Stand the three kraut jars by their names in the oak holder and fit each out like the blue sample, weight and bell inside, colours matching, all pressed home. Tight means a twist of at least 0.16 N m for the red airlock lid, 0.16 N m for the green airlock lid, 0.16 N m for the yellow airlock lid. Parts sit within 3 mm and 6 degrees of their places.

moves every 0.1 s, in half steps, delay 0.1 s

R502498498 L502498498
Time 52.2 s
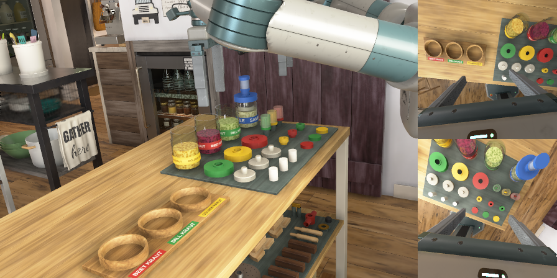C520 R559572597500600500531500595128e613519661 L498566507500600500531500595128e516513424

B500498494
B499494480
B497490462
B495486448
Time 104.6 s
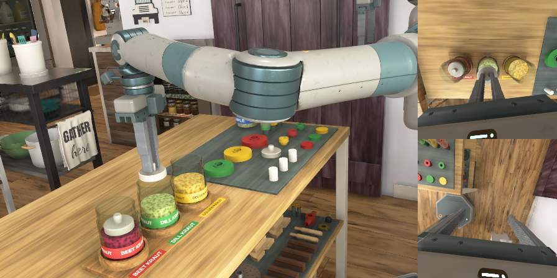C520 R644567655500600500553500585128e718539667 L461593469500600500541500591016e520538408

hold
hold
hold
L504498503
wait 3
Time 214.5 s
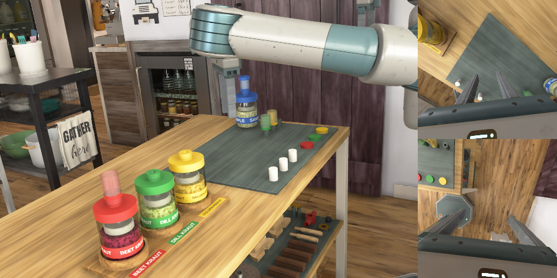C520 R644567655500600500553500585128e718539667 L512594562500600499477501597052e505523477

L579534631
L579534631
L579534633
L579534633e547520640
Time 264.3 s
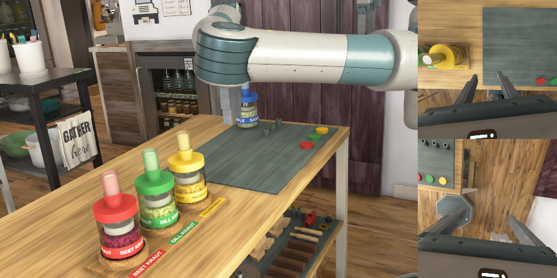C520 R644567655500600500553500585128e718539667 L515590527499600500538501593058e506530443

L612566592500486498500e477512620
L612566592500484498500e482518629
L610566592502484498500e489522634
L612566592502486498500e496526640
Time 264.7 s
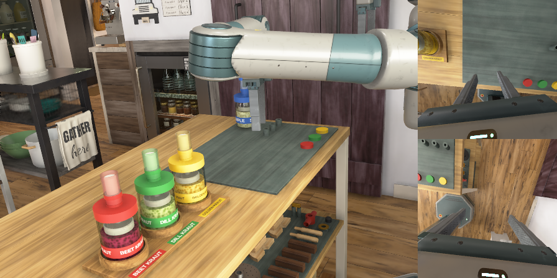C520 R644567655500600500553500585128e718539667 L533601543499600499529501596058e503532465

L610566592502486498500e505530646
L610568590502486498500
L610566590502484498500
L608568590502484498500
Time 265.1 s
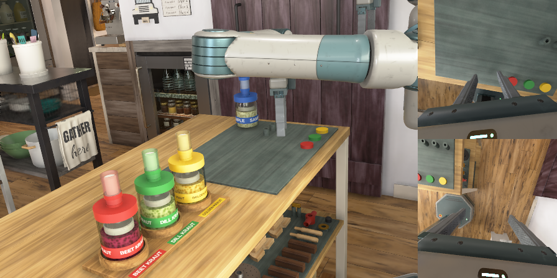C520 R644567655500600500553500585128e718539667 L552613559500600499521501598058e504537490

L605568585502486500500
L589566572502488500500
L570556557502490500500
L542536533
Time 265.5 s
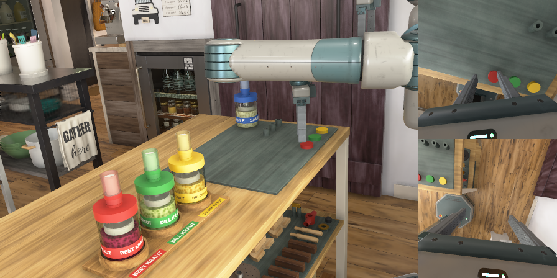C520 R644567655500600500553500585128e718539667 L568624573500600499513501599058e510546512

hold
hold
hold
hold
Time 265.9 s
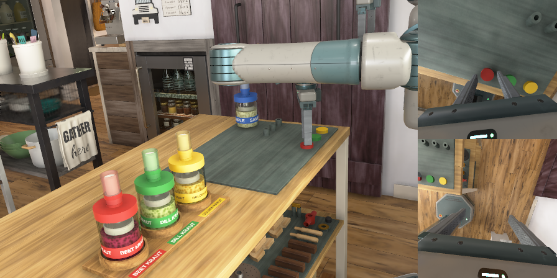C520 R644567655500600500553500585128e718539667 L570627575500600500512500599058e512548515

hold
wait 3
L499498496
hold
hold
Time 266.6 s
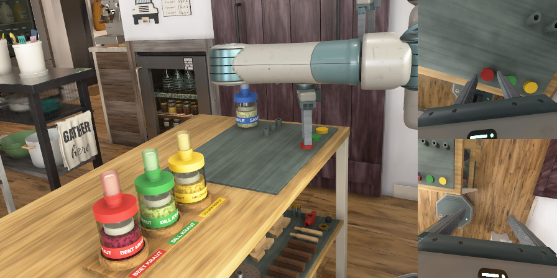C520 R644567655500600500553500585128e718539667 L570627575500600500512500599058e512548514

hold
L500512498e503504505
L500524498
L500526498
L500520498
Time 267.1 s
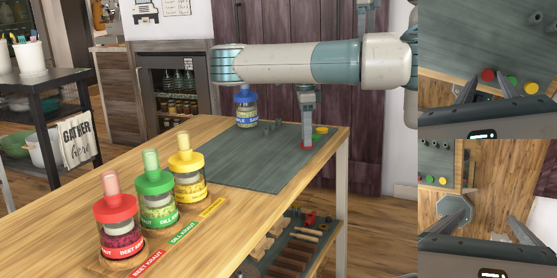C520 R644567655500600500553500585128e718539667 L570629575500600500512500599058e512549515

hold
L500504498500500500473
hold
hold
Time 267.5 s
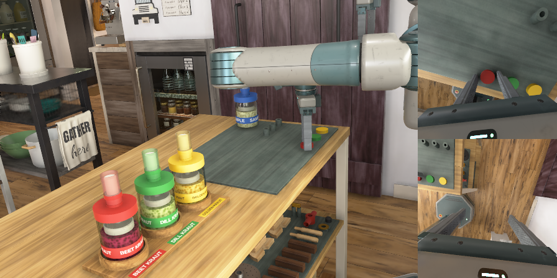C520 R644567655500600500553500585128e718539667 L570631575500600500512500599041e512550515

hold
L500494498
L499468496
L495432493
L486392481
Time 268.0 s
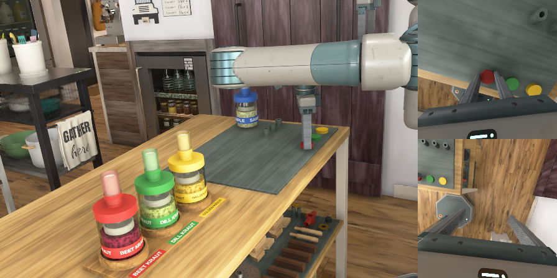C520 R644567655500600500553500585128e718539667 L569628575500600500512500599041e511547514

L472368466
L454360448
L439368430e475414401
L424384415e472428376
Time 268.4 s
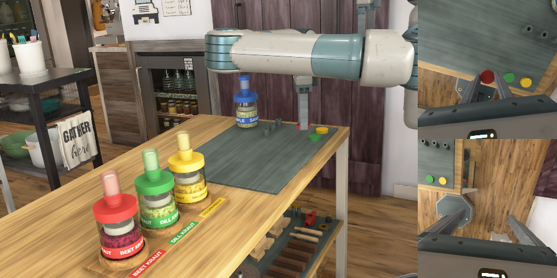C520 R644567655500600500553500585128e718539667 L564607569500600500512500599041e508533502

L412402402e474444358
L404422392
L397438385
L392452380
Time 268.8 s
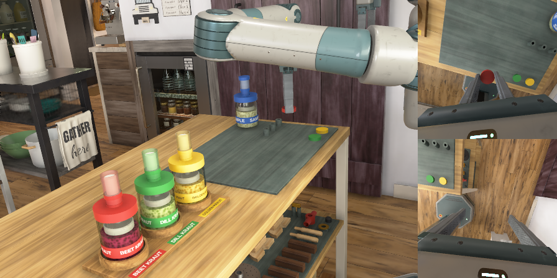C520 R644567655500600500553500585128e718539667 L549591553500600500512500599041e504525477

L391462377e501506335
L389468377e511512339
L389472377e521512349
L389474377e528518357
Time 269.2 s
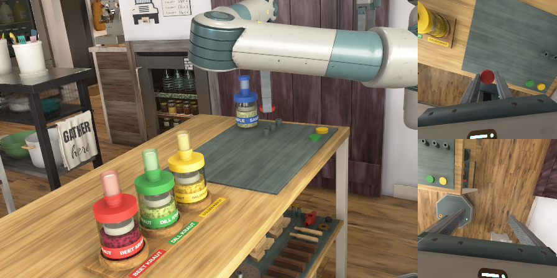C520 R644567655500600500553500585128e718539667 L530584533500600500512500599041e505527449

L389474377e533518368
L387474377e537520379
L387474377e539520392
L387474377e540516404
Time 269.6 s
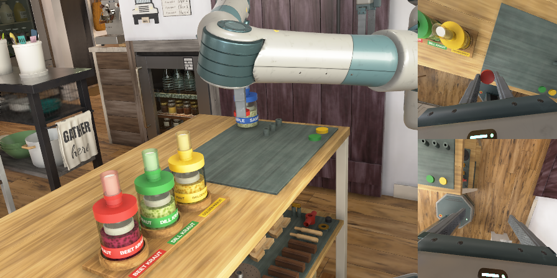C520 R644567655500600500553500585128e718539667 L511580512501600500512500599040e512530426

L389474377
L388474379
L388474379
L386474379
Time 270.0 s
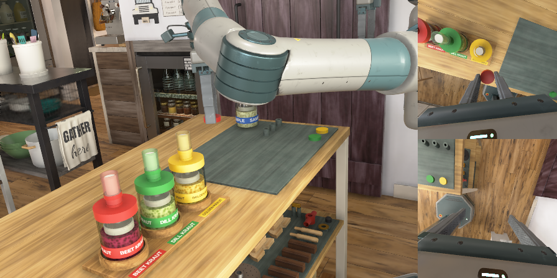C520 R644567655500600500553500585128e718539667 L492576492501600500512499599040e518533413

L387474377500500502500
L386476379504500501500e521502470
L388478381510500502500
L387484383512498500500
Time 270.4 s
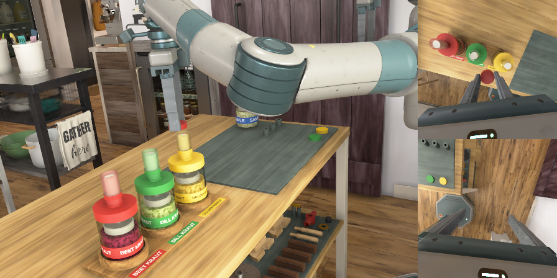C520 R644567655500600500553500585128e718539667 L473572471501600502512497599040e522534407

L385492382514498501500
L387506383514498501500
L392524390514500501500
L416546413514500501500
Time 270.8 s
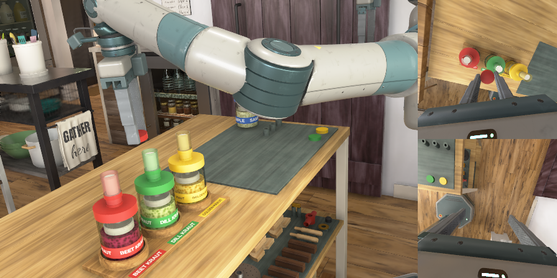C520 R644567655500600500553500585128e718539667 L454571452503599512512488599040e522535407

L442558443514500501500
L469546471
L486524489
hold
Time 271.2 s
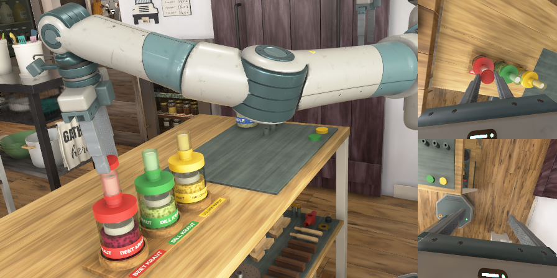C520 R644567654500600500553500585128e718539667 L445579442503598520512480597040e521538407

L500500500
hold
hold
hold
hold
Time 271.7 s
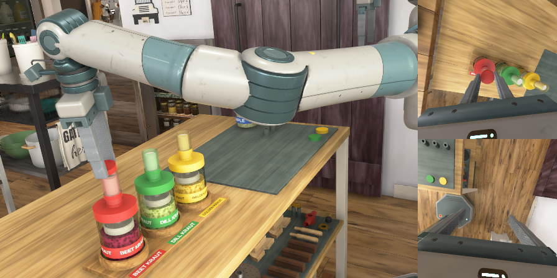C520 R644567655500600500553500585128e718539667 L444580442503598519512480597040e521538407

L505498503
hold
hold
hold
hold
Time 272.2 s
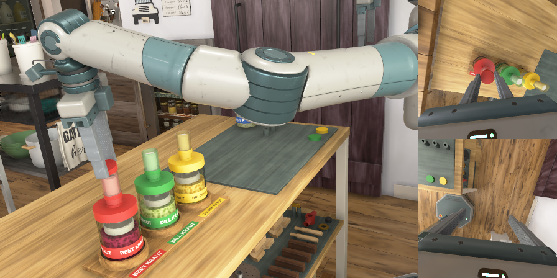C520 R644567655500600500553500585128e718539667 L444580442503598519512480597040e521538407

L502504500
L502510500
L504512501
L504508503
L503502507
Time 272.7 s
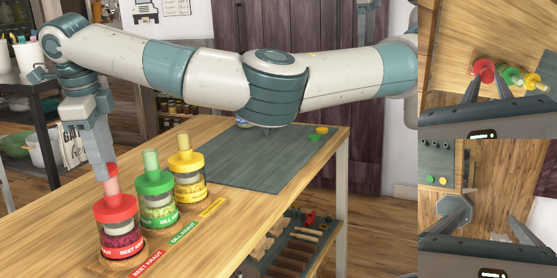C520 R644567655500600500553500585128e718539667 L445582442503598519512481597040e522539407

L503500513
L504498511498500502500
L503500507491500502500
L503502505485500503500e494490509
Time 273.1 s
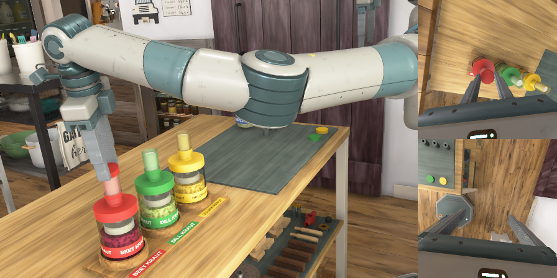C520 R644567654500600500553500585128e718539667 L445582444502598517512482598040e521539407

L502504502481500502500
L502506500477500503500
L501508496475500503500
L501516496481500502500
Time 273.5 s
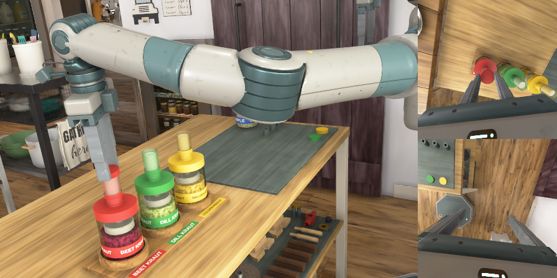C520 R644567655500600500553500585128e718539667 L445583444500600505512495599040e520537409

L501522494
L501526496
L499532494
L497534495
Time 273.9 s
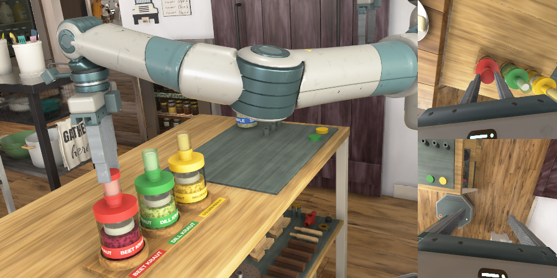C520 R644567655500600500553500585128e718539667 L445584443499600500512500599040e520537409

hold
L497536495
L499532496
L501520496
L502508498
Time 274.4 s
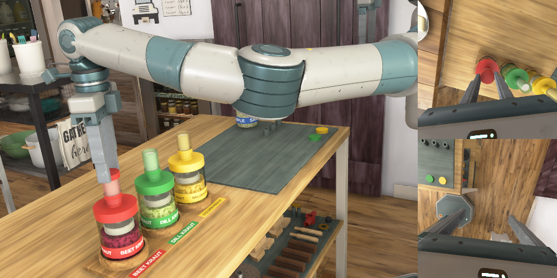C520 R644567655500600500553500585128e717539667 L445584443499600500512500599040e520538409

L502506500
hold
L502506498
hold
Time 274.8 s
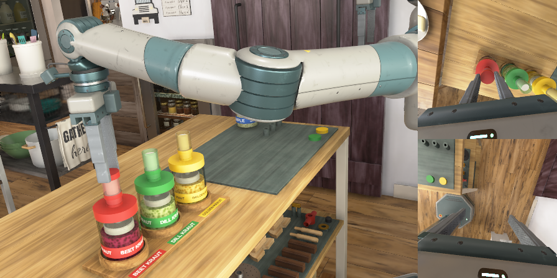C520 R644567655500600500553500585128e718539667 L445584443500600500512500599040e520537409

hold
hold
L502502500
L502498500500500500514
hold
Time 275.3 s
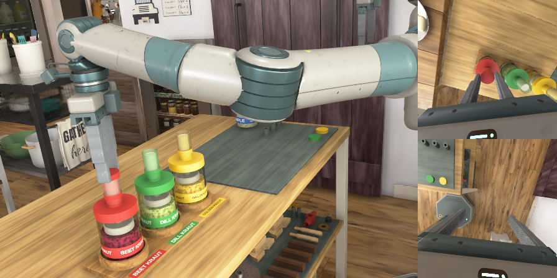C520 R644567655500600500553500585128e718539667 L445584443500600500512500599042e520537409

L502496498
hold
L504490499
L506468501
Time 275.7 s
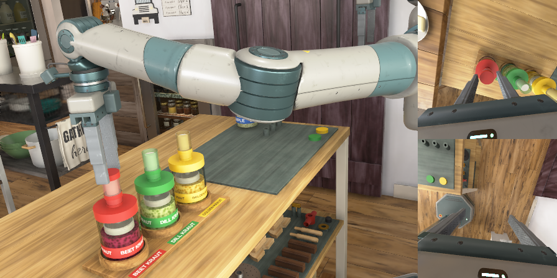C520 R644567655500600500553500585128e718539667 L445584443500600500512500599054e520537409

L511438508
L527406528500502500500
L551394551500502500503
L575412581500504500500e501468506
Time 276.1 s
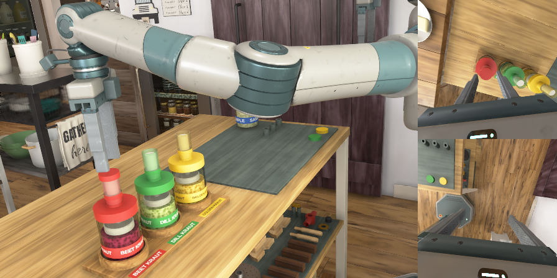C520 R644567655500600500553500585128e718539667 L447574446500600500512500599054e520533411

L594444599500506500500e507470497
L606482612500506498500e507484493
L611510617500506498500e502492498
L613532617500508498500
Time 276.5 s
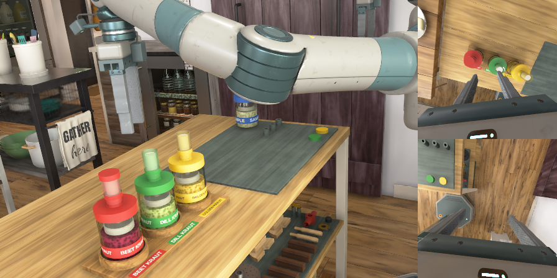C520 R644567655500600500553500585128e718539667 L462565462499600500515500599057e521530410

L611544615500508498500
L611552615503508496500
L609556614503506496500
L609558614503506496500e475502540
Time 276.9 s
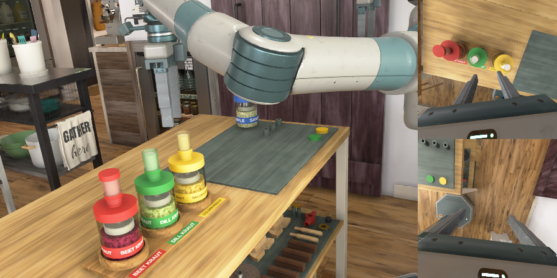C520 R644567655500600500553500585128e718539667 L480572482499600499519501598057e519531412

L609558614502506498500e471498549
L609558614502508498500e467498561
L610558612502508498500e462502574
L610558612501508496500e459500588
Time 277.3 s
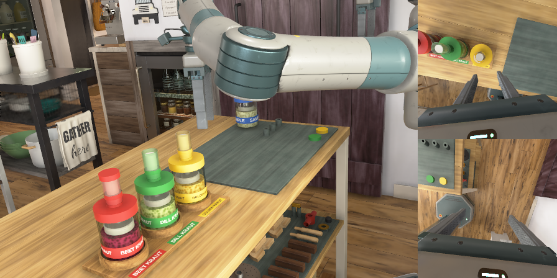C520 R644567655500600500553500585128e718539667 L498581501498600499523501597057e514531421

L607558614501506496500e459498602
L607558614503506496500
L609558614502506498500
L610558612502508498500
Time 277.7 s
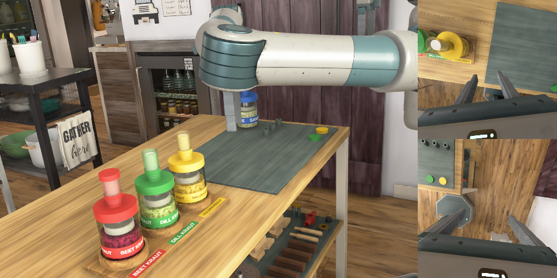C520 R644567655500600500553500585128e718539667 L515591521499600499527501596057e507530439

L608558612502508498500
L608556612502508498500
L608556612502508498500
L608556610
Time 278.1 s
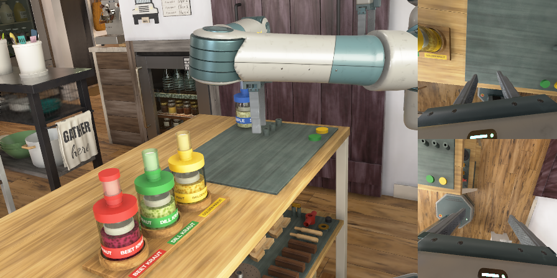C520 R644567655500600500553500585128e718539667 L533601540499600499531501595057e502534465

L606556610502506498500
L606554610502506498500
L606554610502508498500
L606554610502508500500
